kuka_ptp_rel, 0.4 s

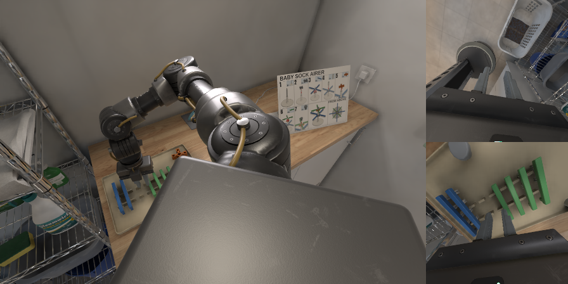R joints 74 57 -97 105 -72 -13 14, 440 -395 983, -1 1 -100, -85 -53 0, 21. L joints 88 26 -114 128 -71 -16 69, 372 189 1024, 0 0 -100, 87 -50 0, 32. Torso joints 928. Head -74 46. Camera 73 -78 1625, 19 -67 -72, -96 -28 0

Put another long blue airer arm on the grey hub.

R: PTP_REL {A1 1.25, A2 -8.51, A3 -1.31, A4 -5.92, A5 -0.10, A6 0.99, A7 -9.38}
L: PTP_REL {A1 -0.09, A2 -0.13, A3 -0.03, A4 -0.10, A5 0.00, A6 -0.08, A7 0.04}
SET_torso({t1 0.8})
